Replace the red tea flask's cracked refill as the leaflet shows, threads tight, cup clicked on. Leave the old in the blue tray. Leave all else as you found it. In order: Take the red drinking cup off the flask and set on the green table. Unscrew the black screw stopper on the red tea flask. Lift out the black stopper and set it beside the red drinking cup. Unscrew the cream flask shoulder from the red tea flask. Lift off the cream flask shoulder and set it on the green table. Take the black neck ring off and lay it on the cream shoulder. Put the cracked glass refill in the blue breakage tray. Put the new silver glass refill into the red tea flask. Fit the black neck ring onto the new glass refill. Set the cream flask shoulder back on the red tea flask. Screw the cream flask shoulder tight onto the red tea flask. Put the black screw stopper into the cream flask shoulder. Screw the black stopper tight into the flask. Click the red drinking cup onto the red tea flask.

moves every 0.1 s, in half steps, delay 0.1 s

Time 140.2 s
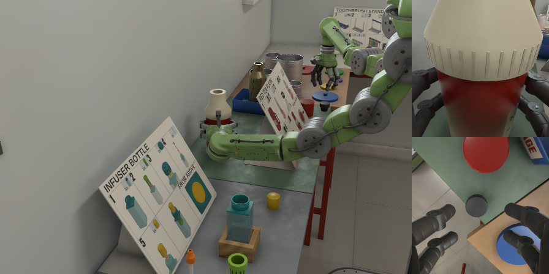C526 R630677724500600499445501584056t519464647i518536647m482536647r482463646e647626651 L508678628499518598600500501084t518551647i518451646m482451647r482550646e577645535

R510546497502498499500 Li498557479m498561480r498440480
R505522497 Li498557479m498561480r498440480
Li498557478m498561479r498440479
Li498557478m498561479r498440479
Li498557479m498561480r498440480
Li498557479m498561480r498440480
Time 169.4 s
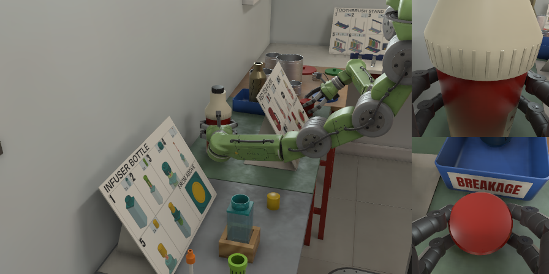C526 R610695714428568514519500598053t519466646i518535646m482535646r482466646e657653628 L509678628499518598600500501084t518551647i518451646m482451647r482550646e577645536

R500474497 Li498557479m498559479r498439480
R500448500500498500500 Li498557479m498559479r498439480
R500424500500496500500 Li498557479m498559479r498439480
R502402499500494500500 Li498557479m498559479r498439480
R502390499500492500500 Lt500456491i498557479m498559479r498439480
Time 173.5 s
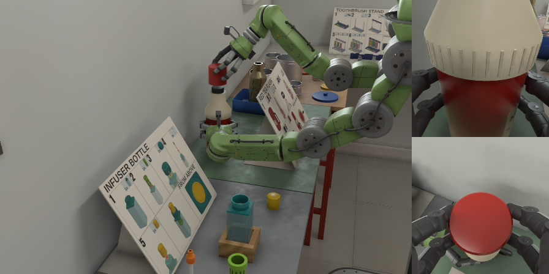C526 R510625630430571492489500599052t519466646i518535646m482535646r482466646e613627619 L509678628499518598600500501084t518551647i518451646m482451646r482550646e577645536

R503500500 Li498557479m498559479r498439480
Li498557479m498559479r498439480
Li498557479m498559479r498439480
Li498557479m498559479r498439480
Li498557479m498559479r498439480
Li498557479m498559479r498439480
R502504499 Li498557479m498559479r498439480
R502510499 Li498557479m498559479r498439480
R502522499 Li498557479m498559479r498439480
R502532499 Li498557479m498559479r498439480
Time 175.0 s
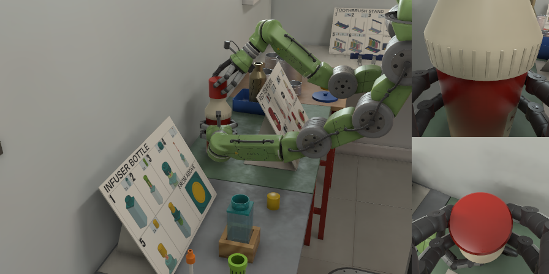C526 R510638630430571492489500599052t519466646i518535646m482535646r482466646e617633618 L509678628499518598600500501084t518551647i518451646m482451646r482550646e577645536

R503528500 Li498557479m498559479r498439480
R502524499t499532489i501452479m501453479r501547479 Li498557479m498559479r498438480
R502522499i501452479m501453479r501547479 Li498557479m498559479r498439480
R502526499499502498500i501452479m501452479r501547479 Li498557479m498559479r498439480
R502534499i501452479m501452479r501547479 Li498557479m498559479r498439480
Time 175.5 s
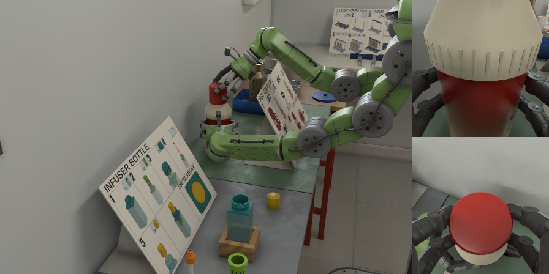C526 R510643630429570492489500599053t518466646i518535646m482535646r482466646e619636617 L509678628499518598600500501084t518551647i518451646m482451646r482550646e577645536

R502538499 Li498557479m498559479r498439480
R500540500 Li498557479m498560479r498439480
R500540500 Li498557479m498560479r498439480
Li498557479m498560479r498439480
R500540500 Li498557479m498560479r498439480
Li498557479m498559479r498439480
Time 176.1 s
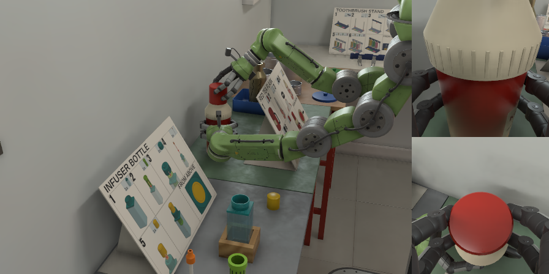C526 R510644630429570493489500599052t519466646i518535646m482535646r482466646e619637617 L509678628499518598600500501084t518551647i518451646m482451646r482550646e576644536

Rt500534487i500450477m500450477r500549477 Li498557479m498559479r498439480
R500542500t500536485i500447474m500447474r500552474 Li498557479m498560479r498439480
Rt500537485i500447473 Li498557479m498560479r498439480
R500546500 Li498557479m498560479r498439480
R500548500 Li498557479m498560479r498439480
R500550500 Li498557479m498560479r498439480
R500552500 Li498557479m498560479r498439480
Li498557479m498560479r498439480
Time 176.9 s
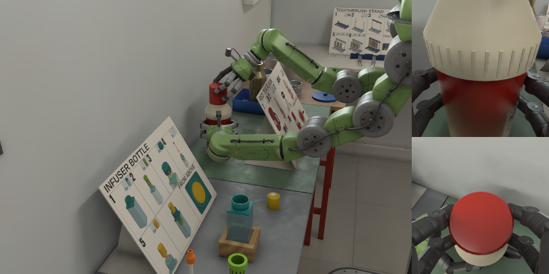C526 R510644630428569493489499599052t520467645i518535646m482535646r482466645e620637617 L509678628499518598600500501084t518550647i518450646m482451646r482549646e576644536

Li498557479m498560479r498439480
Li498557479m498560479r498439480
Li498557479m498560479r498439480
Li498557479m498560479r498439480
R500548500 Li498557479m498560479r498440480
R500542500 Li498557479m498560479r498440480
R500534500e498512501 Li498557479m498560479r498439480e503500498
R500522500 Li498558479m498560479r498439480
R500512500 Li498558479m498560479r498439480
R500502500 Li498558479m498560479r498439480
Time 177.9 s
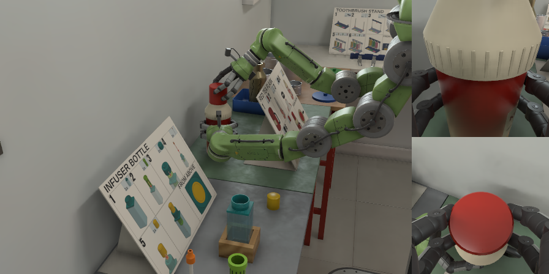C526 R510644630429570493489499599052t520467645i518535646m482535646r482466645e619637617 L509678628499518598600500501084t518550647i518451646m482451646r482549646e576644536

R500496500 Li498558479m498560479r498439480
R502492499 Li498558479m498560479r498439480
R502490499 Li498557479m498560479r498439480
Li498557479m498560479r498439480
Li498558479m498560479r498439480
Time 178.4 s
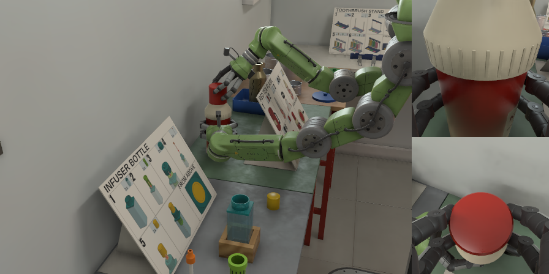C526 R509643630431572493489500599052t519467645i518535646m482535646r482466645e618636617 L509678628499518598600500501084t518551647i518451646m482451646r482550646e577645536

Li498558479m498560479r498439480
L503498498500500500500i498558479m498560479r498439480
R504492499 Li498558479m498560479r498439480
Li498558479m498560479r498439480
Li498558479m498560479r498439480
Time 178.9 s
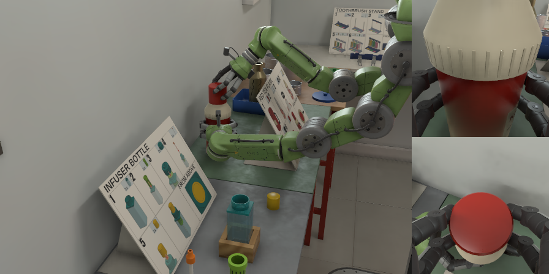C526 R509643630431572493489500599052t519467645i518535646m482535646r482466645e618636617 L508678628499518598600500501084t518551647i518451646m482451646r482550646e577645535

Rt499535486i500449475m500449475r500550476 Lt500458493i498555481m498558481r498441482
Rt500518496i500472493m500472493r500527493 Lt500479499i499529496m499530496r499470497
R504498499t501500500i500500501m500500501r500500501 Lt500501500i500500501m500500501r500500501
Rt500499500i500501500m500501500r500499500 Li500499500m500499500r500501500
Rt500499500i500501500m500501500 L503498500t500501500i500499500m500499500r500501500
Rt500499499i500501499m500501499r500499499 Lt500501500i500499500m500499500r500501500
Rt500498500i500502500m500502500r500498500 Lt500503500i500498500m500498500r500502500
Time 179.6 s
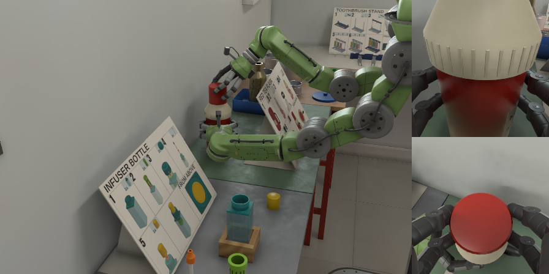C526 R510643630430571493489500599058t519464646i518538647m482538647r482464646e618636617 L509678628499518598600500501090t518553647i518448646m482448646r482552647e577645535

Rt500491500i500508499m500508499r500491500 Lt500508500i500492500m500492500r500509500
Rt499484501i500513500m500513500r500485501 Lt500510500i500489500m500488500r500511500
R507498500t499487501i500512500m500512500 L503496493t500507500i500492500m500491500r500508500
R512490499 L503496483m500496500
R523476501t500499500 L501494467
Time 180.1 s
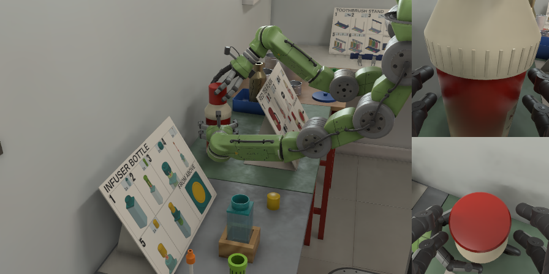C526 R510642630431572492489500599086t518448647i518550647m482551647r482450647e618636618 L509678627499518598600500501110t518563647i518438647m482437647r482563647e577645535

R536462502m500501500 L503492452
R547452504 L504488436
R551446503 L505486428
R552446505 L504486429
R548450505 L504488436
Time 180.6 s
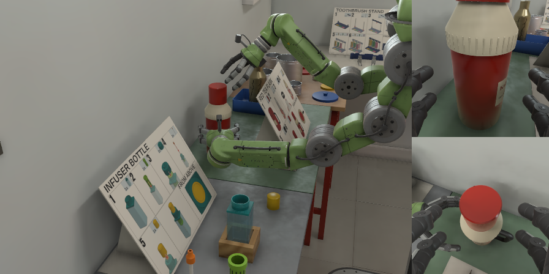C526 R521631631430571492489500599087t519448646i518552647m482552647r482448647e622634618 L509676612498518598600500502110t518564647i518437647m482437647r482563647e581648528

R538462505 L501490450
R527474503 L500492466
R514486502 L502494482
R506494501 L503498493
hold
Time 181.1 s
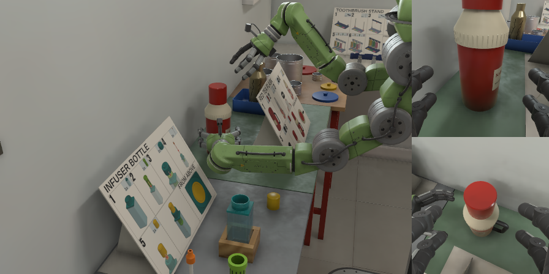C526 R528624632430571492489500599087t519448646i518552647m482552647r482448647e625631618 L509674602499518598600500501110t518564647i518437647m482437647r482563647e584649524

hold
R503500498
hold
hold
hold
hold
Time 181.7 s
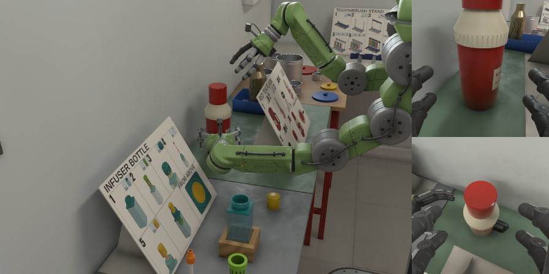C526 R528624632431572492489500599087t519448646i518552647m482552647r482448647e625631618 L509674602499518598600500501110t518564647i518437647m482437647r482563647e584649523

hold
hold
hold
hold
hold
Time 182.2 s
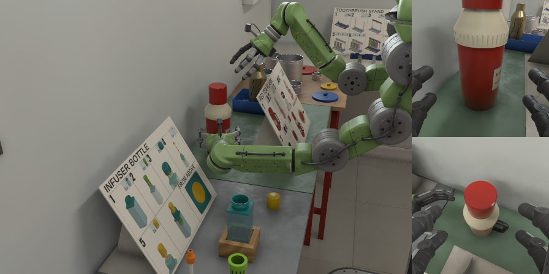C526 R528624632431572492489500599087t519448646i518552647m482552647r482448647e625631618 L509674602499518598600500501110t518564647i518437647m482437647r482563647e584649524

done
